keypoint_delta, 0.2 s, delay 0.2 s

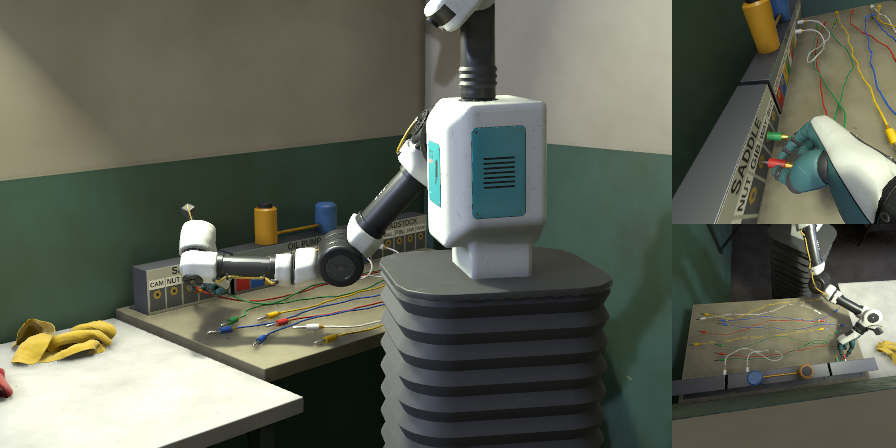R -324 569 2093, -54 70 47, 78 21 58, 0, tips 15 36 124, 16 59 126, 7 44 65, -10 42 58, -22 41 52. Base. Camera 1442, 0 20 98, 100 1 0

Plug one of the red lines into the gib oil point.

R505501501493500491499502498t500497500i500502500m500500501r500499501l500500500 B500500500
